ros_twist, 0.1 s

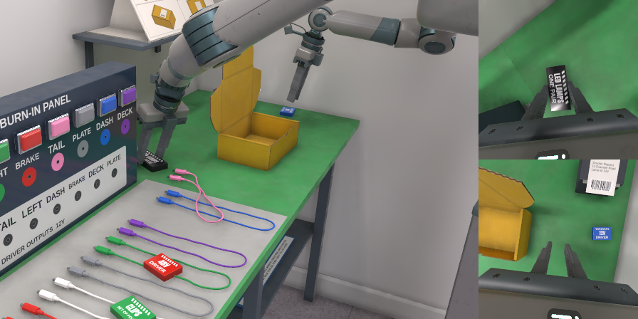R 608 -368 112, 19 9 -98, 20 -98 -6, 32. L 751 143 21, 33 -2 -94, -25 -97 -7, 50. Base. Camera -193 1144 629, 50 -77 -40, -82 -57 7

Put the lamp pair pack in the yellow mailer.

right_twist: {linear: {x: 0.000, y: 0.000, z: 0.000}, angular: {x: 0.00, y: 0.00, z: 0.00}}
right_gripper: {position: 0.032}
left_twist: {linear: {x: -0.003, y: 0.002, z: 0.015}, angular: {x: 0.00, y: 0.00, z: 0.00}}
left_gripper: {position: 0.046}
cmd_vel: {linear: {x: 0.000, y: 0.000}, angular: {z: 0.00}}
